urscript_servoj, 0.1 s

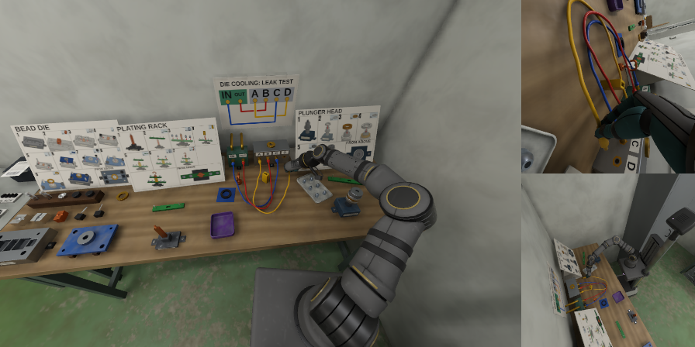R joints 46 59 62 87 -17 36 -105, 600 58 58, 52 -2 -86, -7 99 -7, 0, tips 14 34 106, 15 49 107, 6 38 54. Torso joints 539. Base. Head 3 47. Camera 19 163 661, 68 4 -74, 6 -100 0
servoj([0.8024, 1.0368, 1.0855, 1.5105, -0.2911, 0.6240, -1.8326])
rq_move(255)
set_thumb([0.014, 0.034, 0.106])
set_index([0.015, 0.049, 0.107])
set_middle([0.006, 0.038, 0.054])
set_torso([0.539])
set_base([0.000, 0.000, 0.0000])
set_head([0.0603, 0.8271])

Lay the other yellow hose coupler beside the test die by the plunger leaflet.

servoj([0.6907, 1.1458, 1.0792, 1.2865, -0.3129, 0.7556, -1.9156])
set_thumb([0.014, 0.048, 0.101])
set_index([0.016, 0.034, 0.102])
